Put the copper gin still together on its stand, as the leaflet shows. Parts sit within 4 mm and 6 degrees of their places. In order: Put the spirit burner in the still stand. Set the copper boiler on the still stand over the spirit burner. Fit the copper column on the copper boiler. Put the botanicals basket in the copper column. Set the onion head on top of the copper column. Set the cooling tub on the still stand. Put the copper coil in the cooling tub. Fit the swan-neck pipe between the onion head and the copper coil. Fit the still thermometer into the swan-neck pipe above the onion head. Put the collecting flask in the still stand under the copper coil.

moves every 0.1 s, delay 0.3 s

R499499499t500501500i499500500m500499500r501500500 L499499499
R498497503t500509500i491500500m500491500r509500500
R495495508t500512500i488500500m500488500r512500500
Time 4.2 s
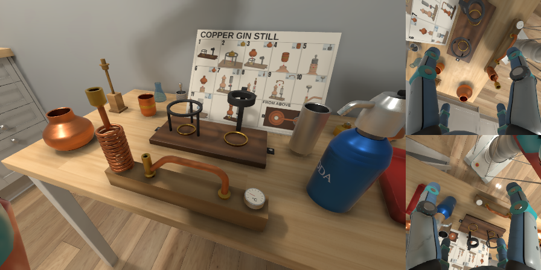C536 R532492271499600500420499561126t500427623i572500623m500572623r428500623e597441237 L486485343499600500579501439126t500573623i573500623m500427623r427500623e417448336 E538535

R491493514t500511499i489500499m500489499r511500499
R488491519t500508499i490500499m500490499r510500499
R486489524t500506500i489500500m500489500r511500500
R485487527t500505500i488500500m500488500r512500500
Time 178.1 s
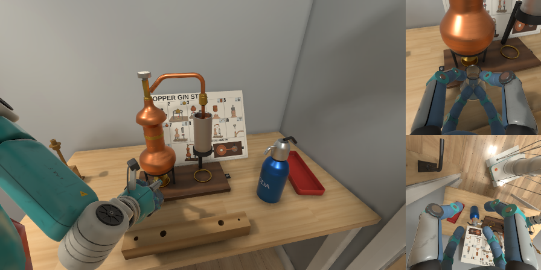C531 R589486293500600499405500531050t500468623i532500624m500532623r468500623e606449224 L467592331507554584574441533019t500523623i523500623m500490617r490500618e405526313 E540530

L533503519
L528503517500499500500
L525503515
L521502512
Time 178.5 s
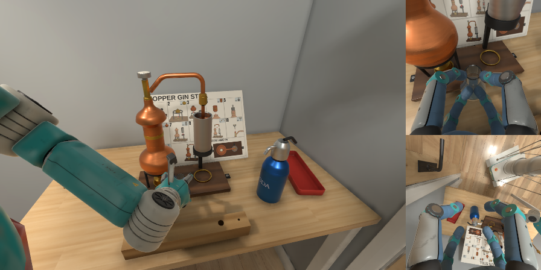C531 R589486293500600499405500531050t500468623i532500624m500532623r468500623e606449224 L485594339508554584574441532019t500523623i523500623m500490617r490500618e419531316 E540530

L517502510
L512502508500499499500
L508502505
hold
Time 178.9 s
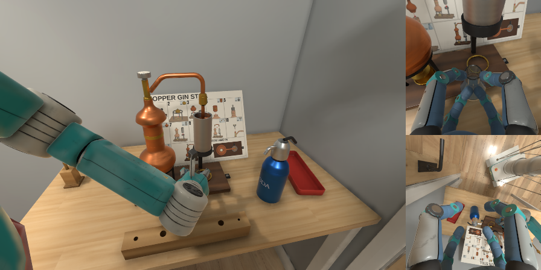C531 R589486293500600499405500531050t500468623i532500624m500532623r468500623e606449224 L496595345507554584574441532019t500523623i523500623m500490617r490500618e430532316 E540530

L501499500i485501494
hold
Li485501494
L499498501i485501494
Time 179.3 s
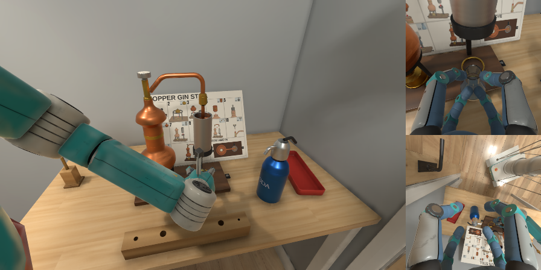C531 R589486293500600499405500531050t500468623i532500624m500532623r468500623e606449224 L499597347506554584573440533019t500523623i523500623m500490617r490500618e433533316 E540530

L499498507i485501494
L500498515i485501494
L501499520i485501494
L501499522i485501494
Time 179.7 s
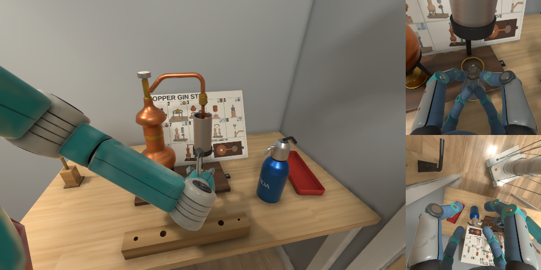C531 R589486293500600499405500531050t500468623i532500624m500532623r468500623e606449224 L499597348506554584573440533019t500523623i523500623m500490617r490500618e433533316 E540530

L501499522i485501494
L501499521i485501494
L501500516i485502494
L500499511i485502494
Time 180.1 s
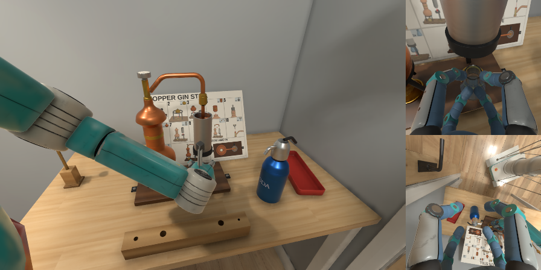C531 R589486293500600499405500531050t500468623i532500624m500532623r468500623e606449224 L499597357506554584573440533019t500523623i523500623m500490617r490500618e434531319 E540530

L500499505i485502494
Li485502494
Li485502494
Li485502494
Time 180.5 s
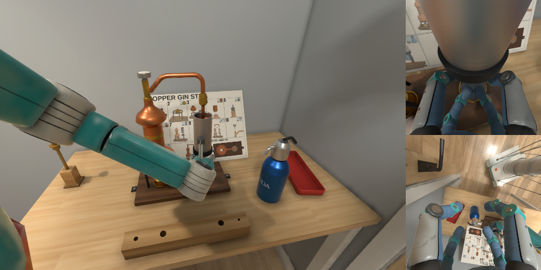C531 R589486293500600499405500531050t500468623i532500624m500532623r468500623e606449224 L500597364506554584573440533019t500523623i523500623m500490617r490500618e435529320 E540530

Li485502494
L499500499i485502494
L499502499i485502494
L499504499i485502494
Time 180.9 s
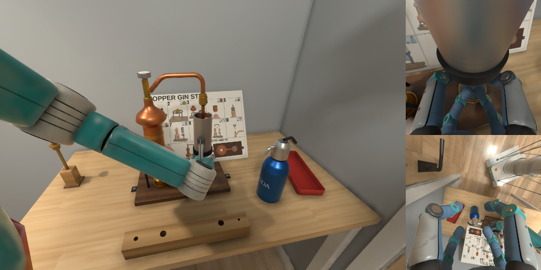C531 R589486293500600499405500531050t500468623i532500624m500532623r468500623e606449224 L500597364506554584573440533019t500523623i523500623m500490617r490500618e436529321 E540530

L500504499i485502494
L500504499i485502494
L499503500i485502494
L500498499i485502494
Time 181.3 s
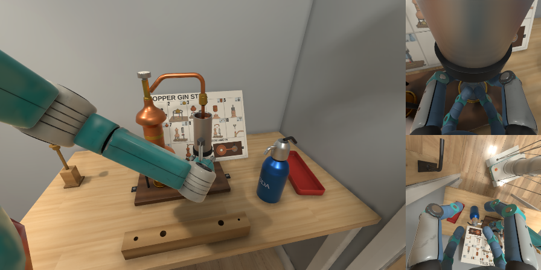C531 R589486293500600499405500531050t500468623i532500624m500532623r468500623e606449224 L500599364506554584573441533019t500523623i523500623m500490617r490500618e436530320 E540530

Li485502494
Li485502494
Li485502494
Li485502494
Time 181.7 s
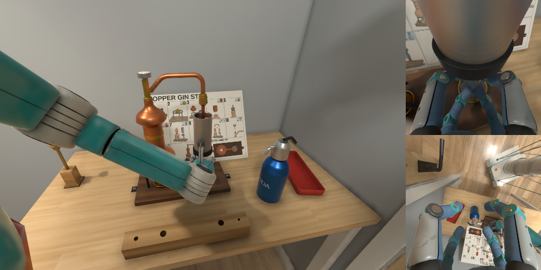C531 R589486293500600499405500531050t500468623i532500624m500532623r468500623e606449224 L500600363506554584573440533019t500523623i523500623m500490617r490500617e437530320 E540530

Li485502494
L499499499t500491497i487502495
Lt500496499i494501498
Lt500501500i501500500
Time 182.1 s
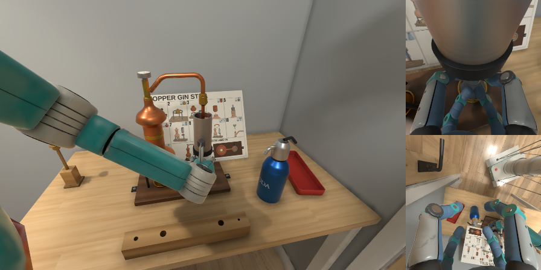C531 R589486293500600499405500531050t500468623i532500624m500532623r468500623e606449224 L500600364506554584573440533019t500523623i523500623m500490617r490500617e437530320 E540530

Lt500502499i502500500m500498500r498500500
L499498500t500502500i503500500m500496501r496500501
Lt500503500i503500500m500495501r495500501
Lt500508500i508500500m500486503r486500503
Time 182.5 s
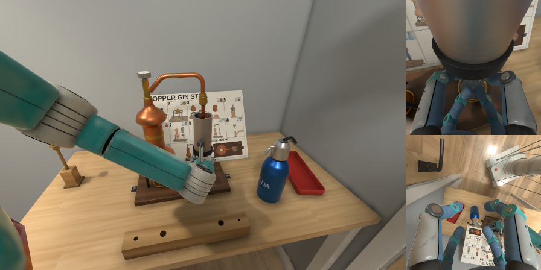C531 R589486293500600499405500531050t500468623i532500624m500532623r468500623e606449224 L500600363506554584573440533021t500525623i525500623m500490617r490500617e436530320 E540530

Lm500484504r484500504
Lt500504500i504500500m500486504r486500504
Lm500490503r491500502
Lr495500501
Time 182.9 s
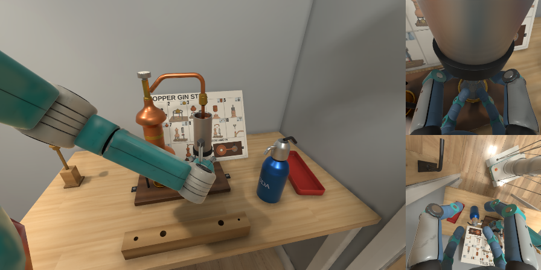C531 R589486293500600499405500531050t500468623i532500624m500532623r468500623e606449224 L500600364506554584573440533036t500531623i531500623m500481619r481500620e436530320 E540530

Lr497500501
hold
L500498499m500499500
Lr499500500
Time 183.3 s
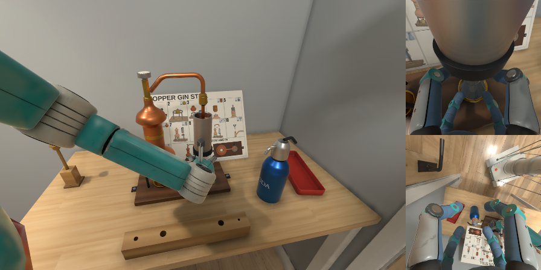C531 R589486293500600499405500531050t500468623i532500624m500532623r468500623e606449224 L500599364506554584573440533050t500533623i533500623m500469623r469500623e436530320 E540530

L499498494
L499498487
L498498479
L498497473
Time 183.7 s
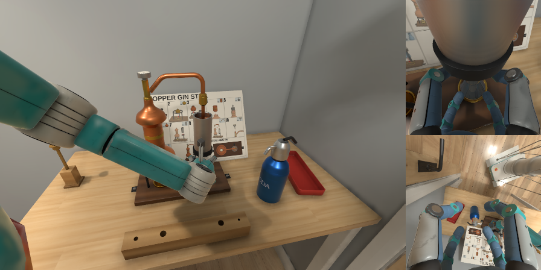C531 R589486293500600499405500531050t500468623i532500624m500532623r468500623e606449224 L500599363506554584573440533051t500533623i533500623m500468623r468500623e436530320 E540530

L497491470
L498484471
L498478470
L499475468
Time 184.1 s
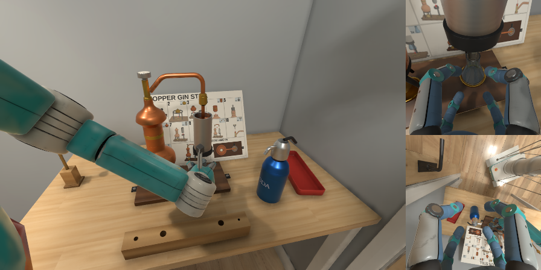C531 R589486293500600499405500531050t500468623i532500624m500532623r468500623e606449224 L499599354506554584573440533052t500533623i533500623m500468623r467500623e435532318 E540530

L500478469
L500483472
L500488478
L500491483
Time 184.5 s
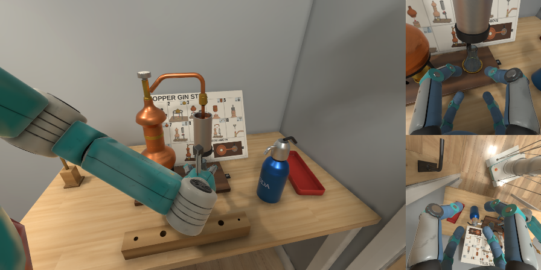C531 R589486293500600499405500531050t500468623i532500624m500532623r468500623e606449224 L499589340507554584573440533052t500533623i533500623m500468623r467500623e432532317 E540530

L500494489
hold
hold
hold
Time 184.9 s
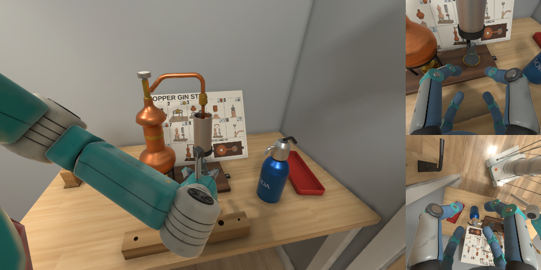C531 R589486293500600499405500531050t500468623i532500624m500532623r468500623e606449224 L499585331507554584573440533052t500533623i533500623m500468623r467500623e432534315 E540530

hold
hold
hold
hold
